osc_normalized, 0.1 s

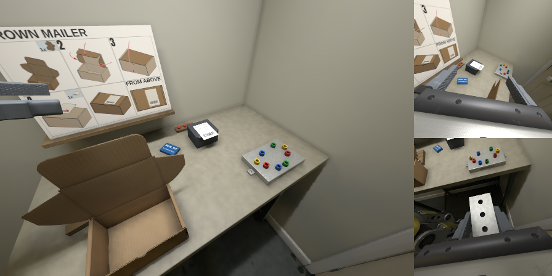R 187 -435 186, 57 42 -70, 59 -81 0, 48. L 313 293 377, 77 -56 -30, -58 -81 4, 110. Base. Head 5 41. Camera 124 7 473, 76 7 -65, 9 -100 0

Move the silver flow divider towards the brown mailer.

[0.000, 0.000, 0.000, 0.000, 0.000, 0.000, 0.31, 0.000, 0.000, 0.000, 0.000, 0.000, 0.000, -1.00, 0.002, 0.000, 0.044, 0.000, 0.000]
